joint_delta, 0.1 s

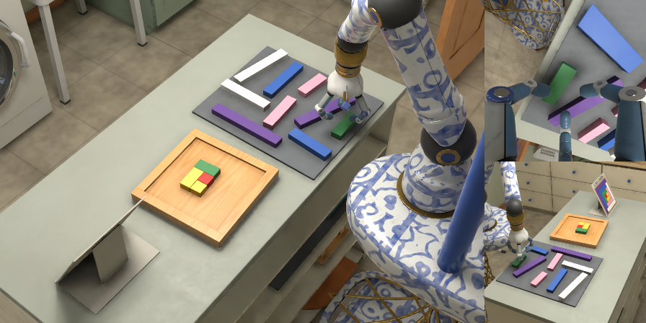R joints -27 24 -52 133 34 36 -53, 368 -103 55, 1 1 -100, 100 4 1, 48, tips 0 -32 133, 28 16 132, -27 16 133. Torso joints 533. Base. Camera -224 1037 1315, 41 -51 -75, -79 -62 -1

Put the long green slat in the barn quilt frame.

R511506505502505494491499t500500500i500500500m500500500 B500500500
